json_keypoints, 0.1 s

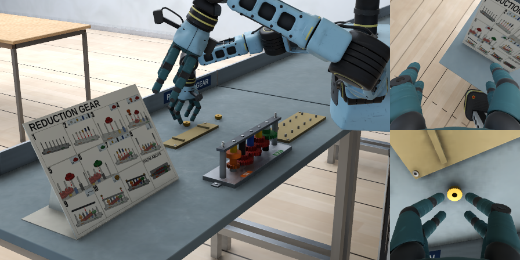R 617 -422 29, 12 -13 -98, 71 70 0, 33, tips 19 -25 130, 19 25 131, -19 25 131, -19 -24 131. L 488 465 402, 47 6 -88, 13 -99 0, 112, tips 19 66 131, 19 -66 131, -19 -66 131, -19 66 131. Base. Camera 238 1658 733, 15 -93 -34, -99 -16 0
{"right": {"points": [603.2, -406.5, 147.6, 598.4, -440.2, 29.5, 636.6, -402.8, 29.3], "thumb": [18.9, -24.9, 130.4], "index": [18.6, 24.7, 130.9], "middle": [-18.6, 24.8, 130.8], "ring": [-18.6, -24.5, 130.8]}, "left": {"points": [431.7, 457.2, 507.9, 496.5, 399.5, 402.1, 478.8, 530.0, 402.0], "thumb": [18.6, 66.1, 131.0], "index": [18.6, -66.1, 131.0], "middle": [-18.6, -66.1, 131.0], "ring": [-18.6, 66.1, 131.0]}, "base": [0.0, 0.0, 0.000]}

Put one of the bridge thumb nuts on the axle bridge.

{"right": {"points": [602.9, -406.8, 139.7, 598.9, -440.4, 21.5, 637.1, -403.0, 21.7], "thumb": [18.9, -24.6, 130.4], "index": [18.6, 24.8, 130.8], "middle": [-18.6, 24.9, 130.7], "ring": [-18.6, -24.6, 130.7]}, "left": {"points": [431.3, 457.5, 507.8, 496.2, 399.7, 402.1, 478.5, 530.2, 401.9]}, "base": [-0.2, 0.2, 0.000]}
